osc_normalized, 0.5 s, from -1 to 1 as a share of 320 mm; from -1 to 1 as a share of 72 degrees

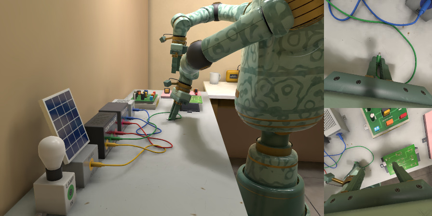R 385 -312 205, 8 -1 -100, -19 -98 0, 80. L 389 -162 17, 32 11 -94, 36 -93 1, 11. Base. Camera 337 984 358, 8 -96 -26, -100 -9 1

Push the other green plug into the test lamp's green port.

[0.000, 0.000, 0.000, 0.000, 0.000, 0.000, -0.45, 0.001, 0.002, 0.041, 0.009, -0.012, -0.006, 1.00, 0.000, 0.000, 0.000]
